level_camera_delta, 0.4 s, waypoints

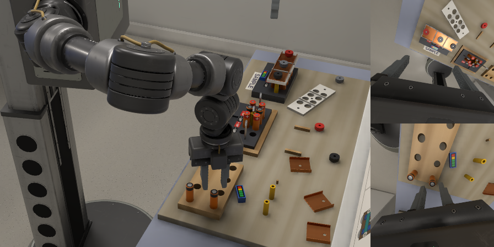R 61 837 899, 0 100 0, 99 0 15, 32. L 258 672 1474, 0 100 0, -16 0 -99, 110. Base. Camera 949, 0 60 80, 100 1 0

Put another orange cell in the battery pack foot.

R501524500500500500500 L500500500 B500500500
